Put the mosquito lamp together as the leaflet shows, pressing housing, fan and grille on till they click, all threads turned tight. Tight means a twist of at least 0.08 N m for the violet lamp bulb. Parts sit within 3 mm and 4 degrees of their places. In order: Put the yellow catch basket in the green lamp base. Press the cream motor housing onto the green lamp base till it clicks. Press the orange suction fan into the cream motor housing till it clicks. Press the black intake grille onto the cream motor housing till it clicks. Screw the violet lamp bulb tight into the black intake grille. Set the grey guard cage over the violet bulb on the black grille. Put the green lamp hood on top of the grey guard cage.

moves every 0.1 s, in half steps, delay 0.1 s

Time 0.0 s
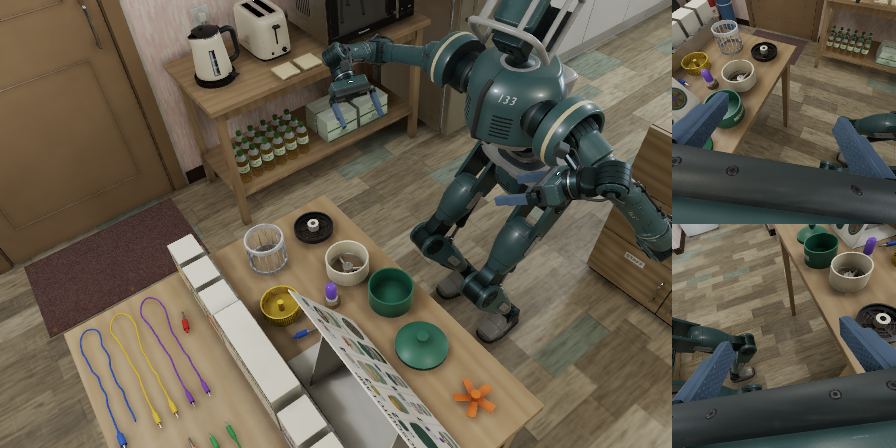C547 R504723563534554423410494457110e520725664 L582704466427551545561521576110e670733450

hold
R500496500 L500496500
R500486500e500486500 L500486500e500486500
R500472500e500470500 L500472500e500472500
R500460500e500462500 L500460500e500460500
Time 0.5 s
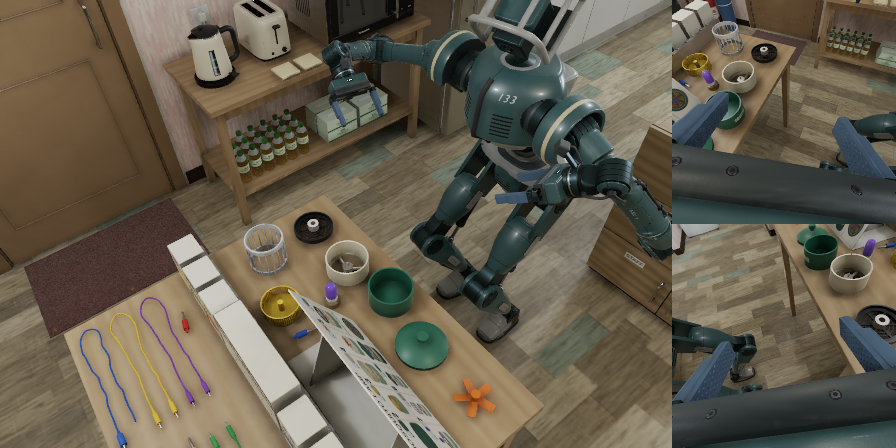C547 R504720563534554423410494457110e520724664 L582702466427551545561521576110e670732450

R500452500e497458497 L500452500e499452498
R500450500e497456497 L500448500e499450498
R500452500e497456499 L500452500e499452498
R500460500e500458500 L500462500e500460500
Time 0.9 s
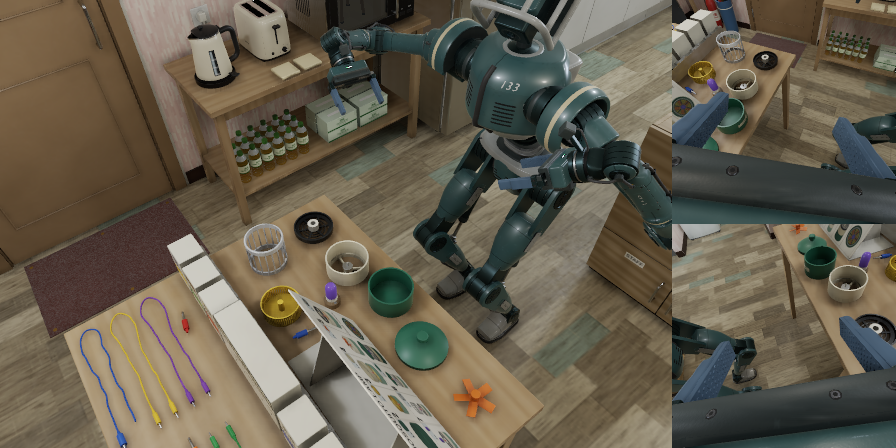C547 R504708563534554423410494457110e520712663 L582690466427551545561521576110e670719449

R500464500e501462502 L500464500e501464502
R500462500e500462500 L500462500e500462500
R500460500e500462500 L500462500e500462500
R500462500e500462500 L500462500e500462500
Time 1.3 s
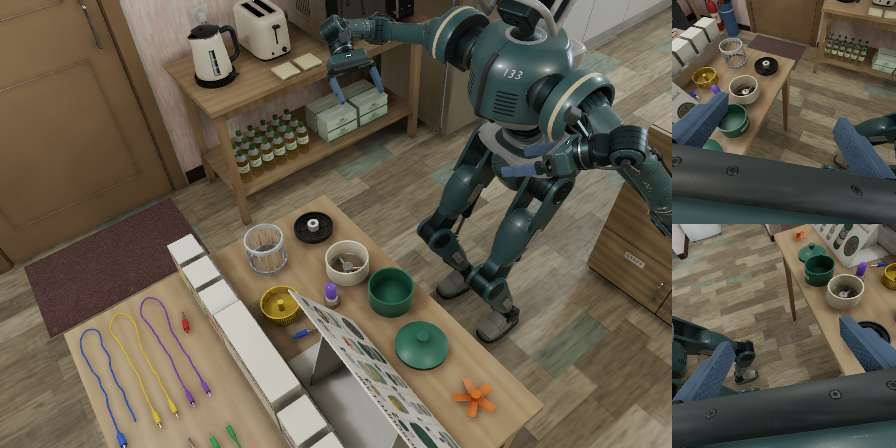C547 R504700563534554423410494457110e520704663 L582682466427551545561521576110e670711449

R500464500e500462500 L500462500e500462500
R500466500e500464500 L500464500e500464500
R500464500e500464500 L500464500e500466500
R500468500e503464501 L500468500e499468503
